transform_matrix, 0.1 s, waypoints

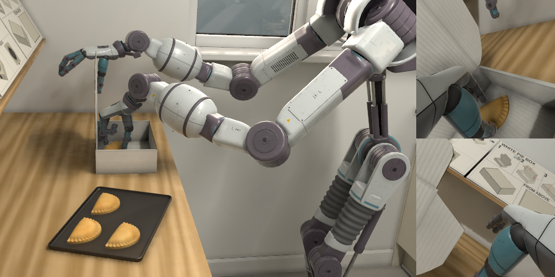R 974 -157 1052, 45 16 -88, 84 27 48, 119, tips 21 -14 152, 30 130 154, 6 130 154. L 824 21 890, 2 -1 -100, -94 35 -2, 30, tips 22 -23 153, 22 -93 155, 9 -55 85. Base. Camera 567 1622 1507, -4 -94 -34, -100 1 6
right matrix: -0.312 0.838 0.449 0.974 0.950 0.267 0.161 -0.157 0.015 0.477 -0.879 1.052; gripper: 0.119; thumb: 0.021 -0.014 0.152; index: 0.030 0.130 0.154; middle: 0.006 0.130 0.154
left matrix: -0.345 -0.938 0.019 0.824 -0.938 0.345 -0.010 0.021 0.003 -0.021 -1.000 0.890; gripper: 0.030; thumb: 0.022 -0.023 0.153; index: 0.022 -0.093 0.155; middle: 0.009 -0.055 0.085
base: 0.000 0.000 0.000

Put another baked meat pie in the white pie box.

right matrix: -0.309 0.835 0.455 0.973 0.951 0.269 0.152 -0.157 0.005 0.480 -0.877 1.052; middle: 0.006 0.130 0.155
left matrix: -0.345 -0.938 0.019 0.824 -0.938 0.345 -0.010 0.021 0.003 -0.021 -1.000 0.891; gripper: 0.046; thumb: 0.022 -0.012 0.153; index: 0.022 -0.103 0.155; middle: 0.009 -0.054 0.092
